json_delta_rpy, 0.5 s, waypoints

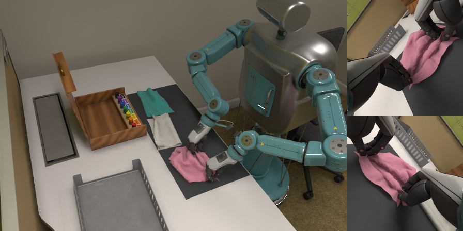R 531 107 16, 1 -2 -100, 99 17 1, 0, tips 19 38 122, 21 52 124, 4 43 123. L 530 259 17, 2 3 -100, -98 17 -1, 0, tips 18 -37 123, 20 -52 124, 4 -44 124. Base. Camera 1027 835 955, -35 -67 -65, -90 42 5

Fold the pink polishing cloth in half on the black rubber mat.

{"right": {"position": {"x": 0.8, "y": 0.1, "z": 7.5}, "rotation": {"roll": -0.1, "pitch": 0.2, "yaw": 0.1}, "thumb": {"thumb_x": 0.1, "thumb_y": 26.0, "thumb_z": -12.0}, "index": {"index_x": -1.3, "index_y": -18.8, "index_z": -9.3}, "middle": {"middle_x": 0.7, "middle_y": -6.4, "middle_z": -4.3}}, "left": {"position": {"x": 0.8, "y": -0.2, "z": 8.1}, "rotation": {"roll": 0.0, "pitch": 0.2, "yaw": 0.0}, "thumb": {"thumb_x": 0.6, "thumb_y": -26.1, "thumb_z": -12.1}, "index": {"index_x": -0.1, "index_y": 18.0, "index_z": -8.0}, "middle": {"middle_x": 1.3, "middle_y": 8.0, "middle_z": -4.9}}, "base": {"forward": -0.2, "left": 0.0, "turn_left": 0.0}}
